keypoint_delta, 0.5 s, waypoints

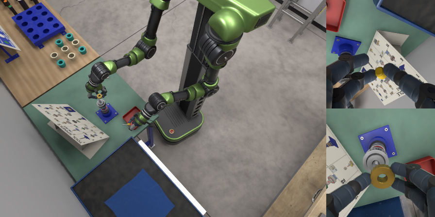R -366 1152 583, 0 100 0, 87 0 49, 24, tips 0 -20 145, 12 21 146, -12 20 147. L -155 1126 389, -57 82 -2, -33 -26 -91, 12, tips 0 12 146, 12 -24 147, -12 -11 147. Base. Camera 2257, 2 92 40, 100 -3 0

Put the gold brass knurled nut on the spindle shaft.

R492504488513500506487500494t500505498i500497500m500495499 L500500501504503511495496488t500492497i500499500m500512496 B500500500
